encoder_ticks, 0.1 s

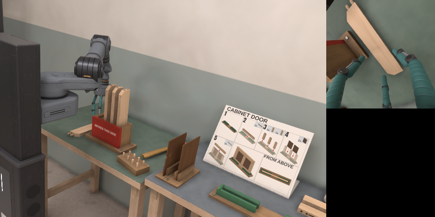R joints 31 -71 70 70 -16 56 18, 518 177 783, -10 -11 -99, -14 99 -9, 97. Torso joints 792. Base. Camera -655 -1073 1503, 77 54 -34, 60 -79 12
2406,1242,2850,2841,1861,2690,2248,97,792,0,0,2048

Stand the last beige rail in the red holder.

2495,1152,2855,2878,1916,2555,2320,97,792,0,0,2048
